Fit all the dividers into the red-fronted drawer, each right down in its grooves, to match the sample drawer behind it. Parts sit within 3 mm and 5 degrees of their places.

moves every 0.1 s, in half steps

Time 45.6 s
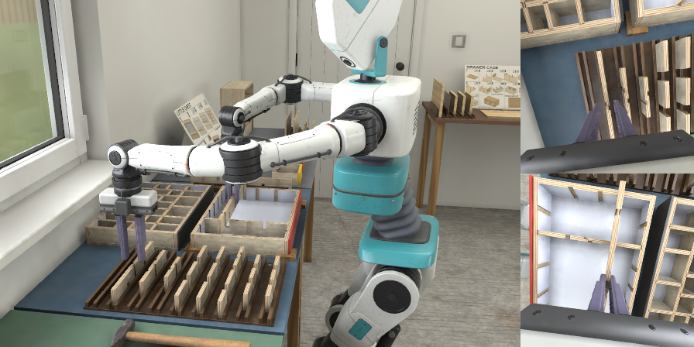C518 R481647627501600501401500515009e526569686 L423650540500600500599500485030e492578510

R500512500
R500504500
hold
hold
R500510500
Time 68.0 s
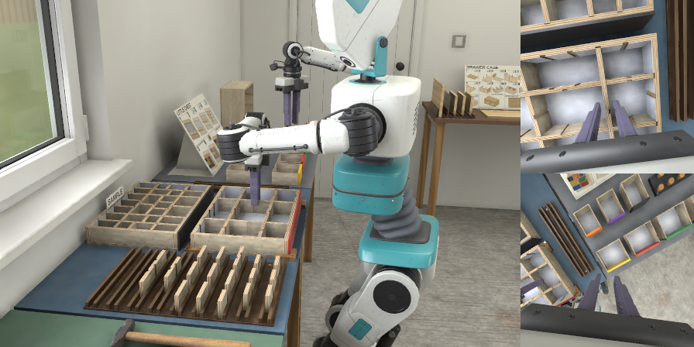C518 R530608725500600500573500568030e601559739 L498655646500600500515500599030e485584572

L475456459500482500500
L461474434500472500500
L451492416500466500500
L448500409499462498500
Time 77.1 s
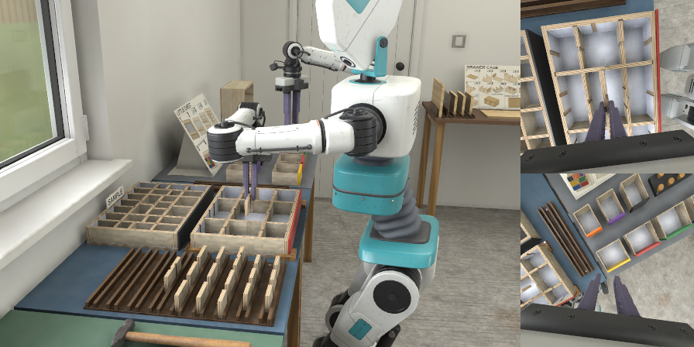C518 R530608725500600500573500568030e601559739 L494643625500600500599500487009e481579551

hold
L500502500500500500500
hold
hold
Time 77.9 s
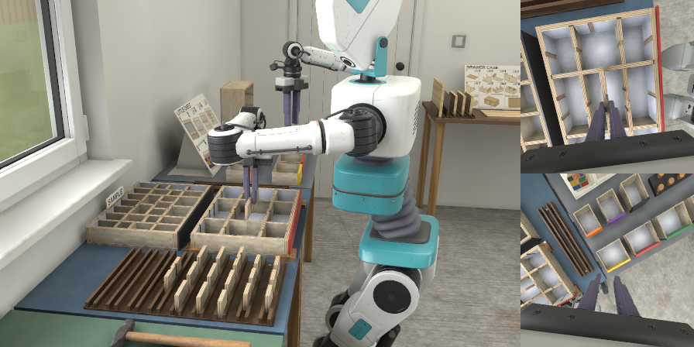C518 R530608725500600500573500568030e601559739 L494647625500600501599500485009e481580551

L500512500
hold
hold
hold
L500520500
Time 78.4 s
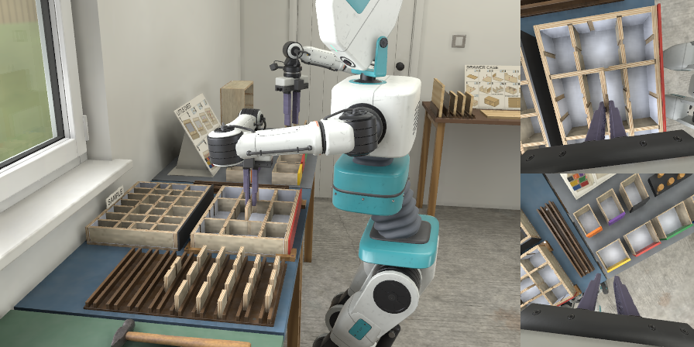C518 R530608725500600500573500568030e601559739 L494648625500600501599500485009e482581551

L500540500
L500546500
L500540500e502512503
L500524500
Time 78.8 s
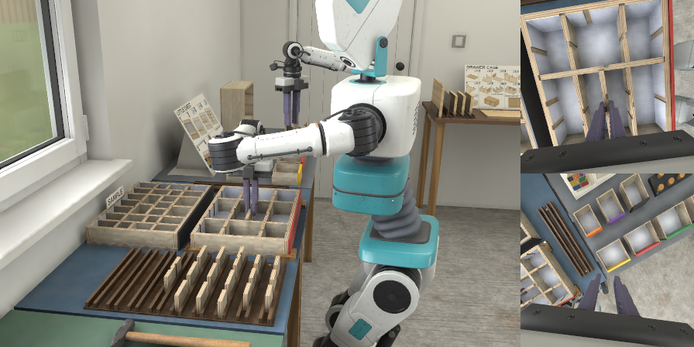C518 R530608725500600500573500568030e601559739 L494656625500600500599500485009e482585551

hold
hold
L500502500500500500521
hold
hold
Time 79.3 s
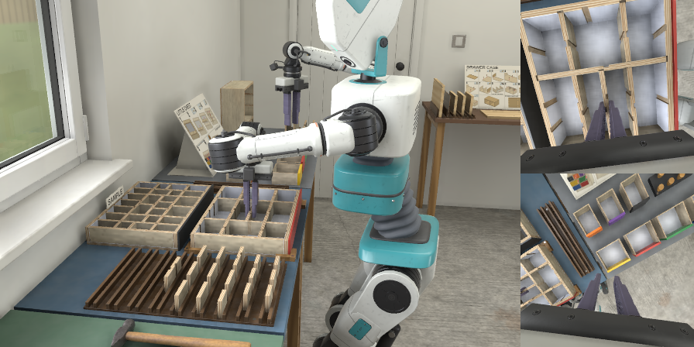C518 R530608725500600500573500568030e601559739 L494658625500600500599500485009e482585551

hold
hold
hold
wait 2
L500480500
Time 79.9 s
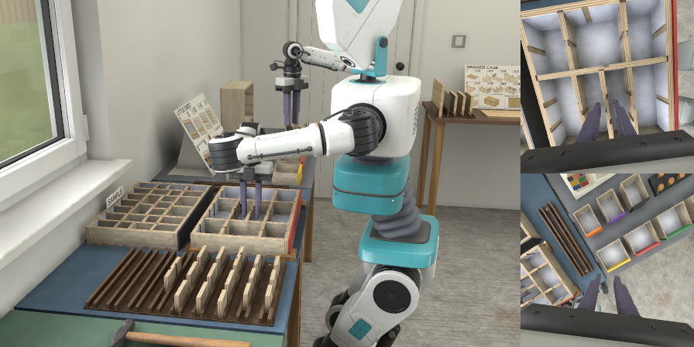C518 R530608725500600500573500568030e601559739 L494658625500600500599500485030e482585551

L499460496
L491452482
L479454463
L465472436
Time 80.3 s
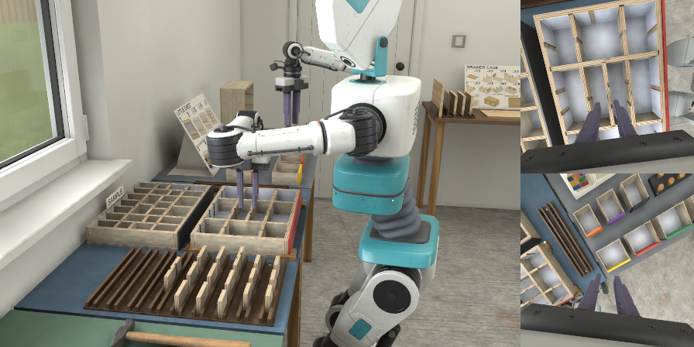C518 R530608725500600500573500568030e601559739 L491648619500600501599500485030e481580546

L456490415
L449500407
L448502406
L451500406497500500500
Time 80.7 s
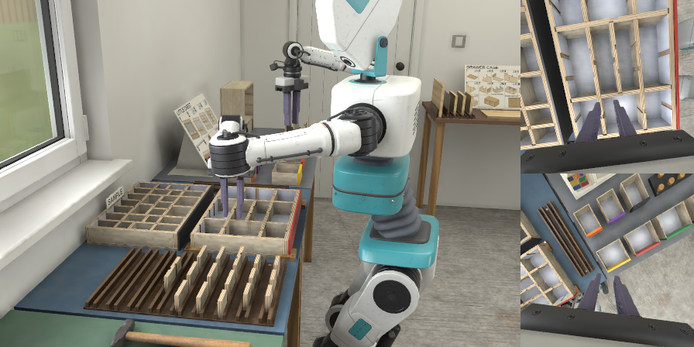C518 R530608725500600500573500568030e601559739 L481647601500600501599500485030e485579525

L451500406
L448500406
L448500406
L449500407
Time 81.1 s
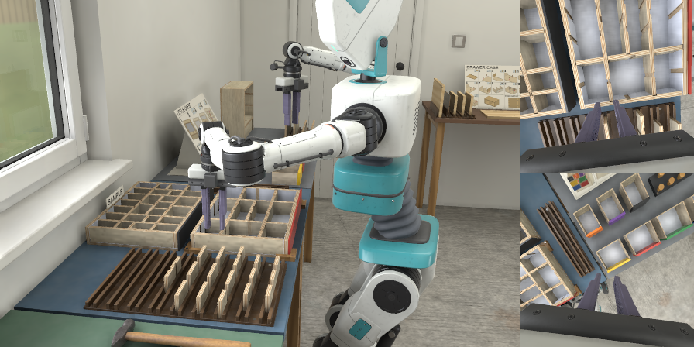C518 R530608725500600500573500568030e601559739 L469647577500600500599500485030e493578508

L451500406
L450500405
L448500406
L448500406e529490466
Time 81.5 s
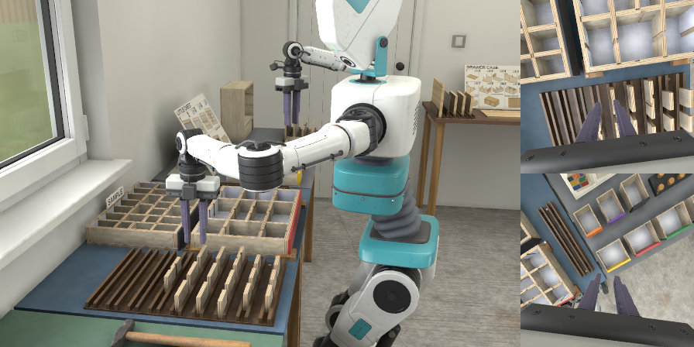C518 R530608725500600500573500568030e601559739 L458647556500600500599500485030e502577497

L449502407e528488470
L452506413
L459512423
L475514449
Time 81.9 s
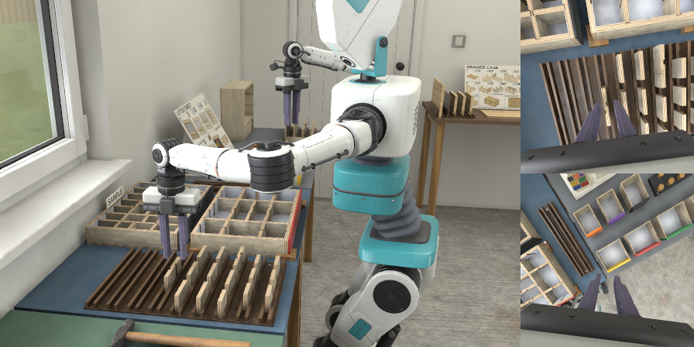C518 R530607725500600500573500568030e601559739 L449649539500600500599500485030e507575492

L488510479
L496506495
hold
L500500500
hold
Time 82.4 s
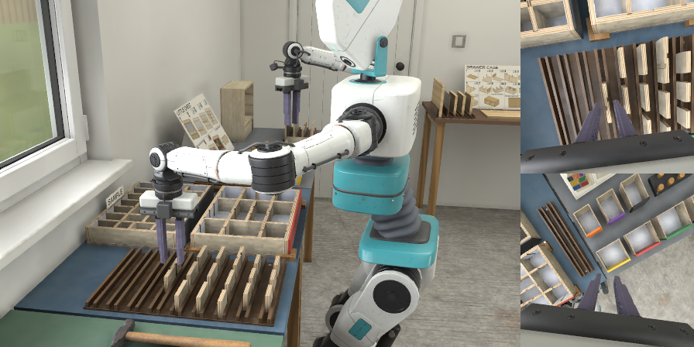C518 R530608725500600500573500568030e601559739 L448650536500600500599500485030e508576491

L500500500
L500508500
L500516500
L500528500
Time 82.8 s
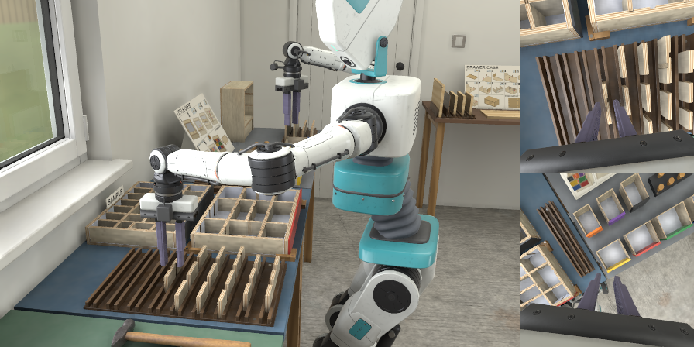C518 R530608725500600500573500568030e601559739 L448653536500600500599500485030e507576491

L500534500
L500528500
L500520500
L500510500
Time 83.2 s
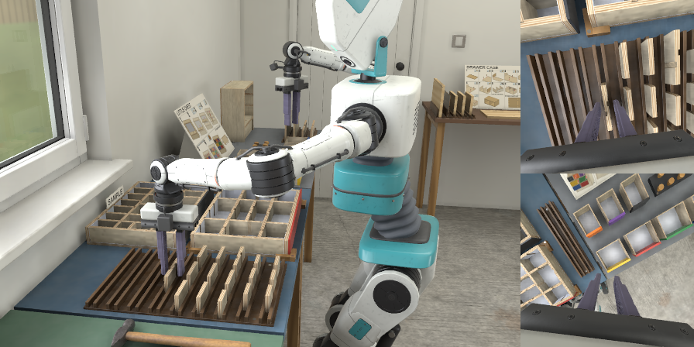C518 R530608725500600500573500568030e601559739 L448659536500600500599500485030e507578492

hold
hold
L500500500500500500470
hold
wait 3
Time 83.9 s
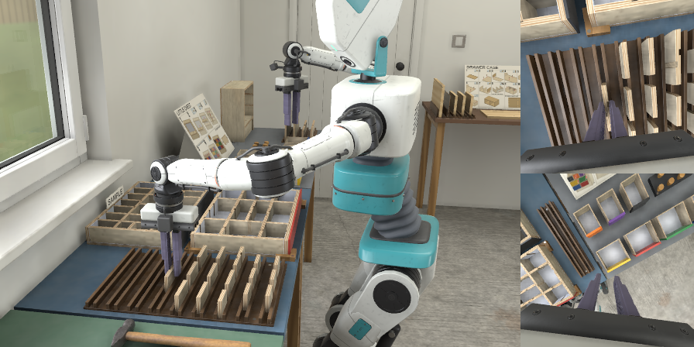C518 R530608725500600500573500568030e601559739 L448659536500600500599500485011e507578492

hold
hold
hold
L500478500
L500452503
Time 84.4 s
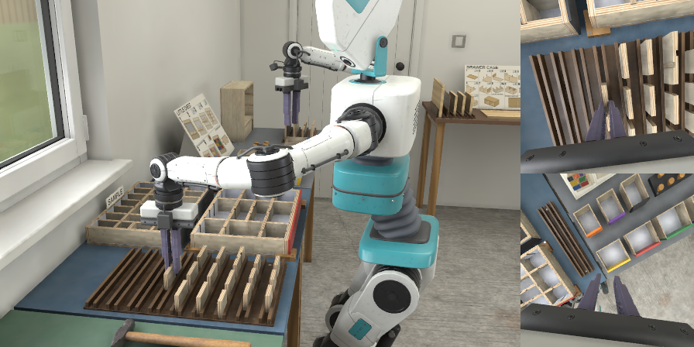C518 R530608725500600500573500568030e601559739 L448655536500600500599500485009e507577492

L503428508500498500500
L509422518500492500500
L521446549500482500500
L534478578499472498500
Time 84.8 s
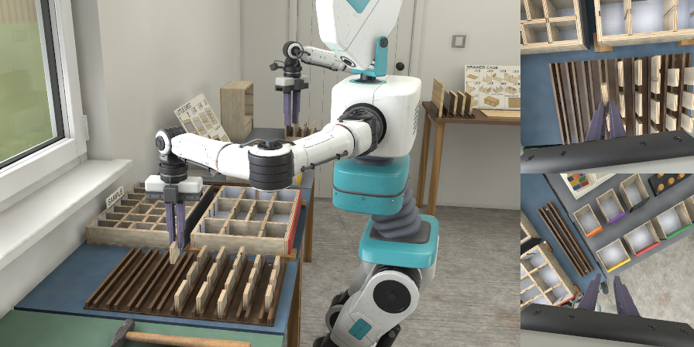C518 R530607725500600500573500568030e601559739 L450642542499600500600501492009e507575492

L539494594499466498500e468496531
L541498600502464499500
L544500600502464499500
L546502599502464499500
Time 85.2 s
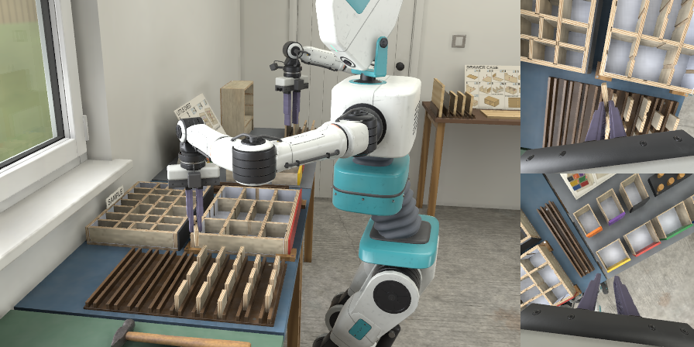C518 R530607725500600500573500568030e601559739 L460642566500600499597500522009e499575500

L543500599502464499500
L543500599500462500500
L544500600501462502500e460500572
L543500599501464502500e465498574
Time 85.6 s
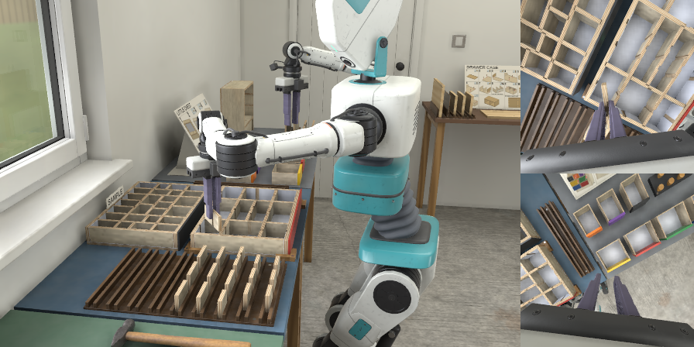C518 R530608725500600500573500568030e601559739 L470642589500600499587501549009e489576514

L543500599502464499500e469500576
L543500599502462499500
L543500599500462500500
L544500600501464502500
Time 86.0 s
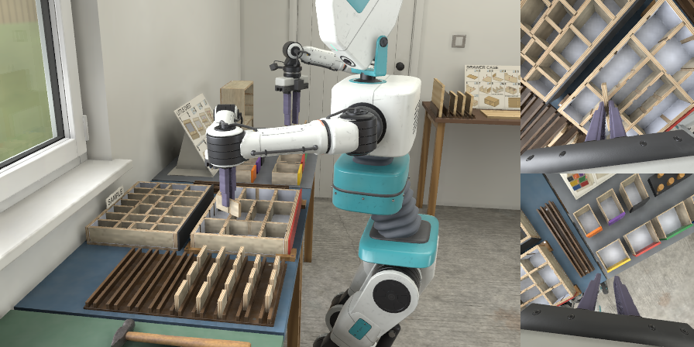C518 R530608725500600500573500568030e601559739 L479642611500600499570501572009e483576534

L543500599503464500500
L543500599503464500500
L543500599503462500500
L541500600501462502500
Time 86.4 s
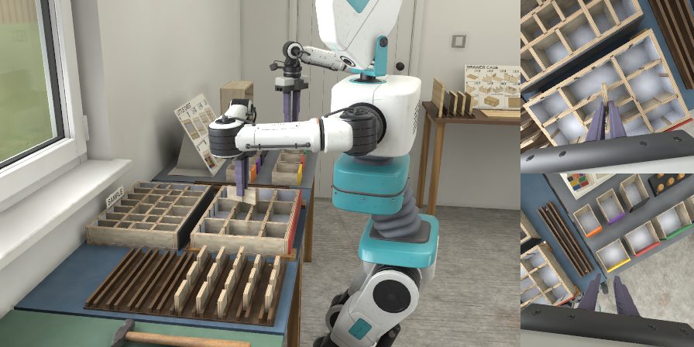C518 R530608725500600500573500568030e601559739 L488642633500600500547500588009e481577556

L543498602500464500500
L543500599501464502500
L541504593503466500500
L535510582503470500500
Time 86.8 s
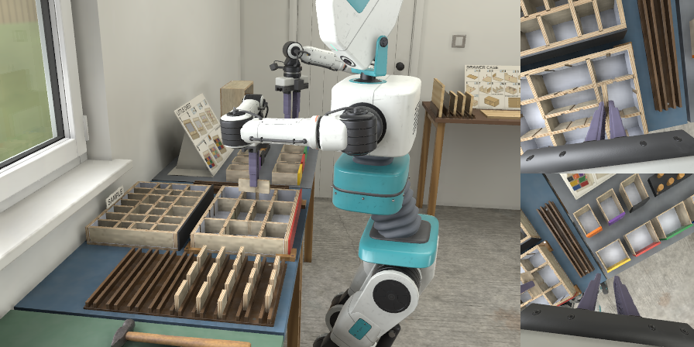C518 R530608725500600500573500568030e601559739 L497642652501600499524501597009e487577578

L521512552501480502500
L509510524501492502500
L502506506
hold
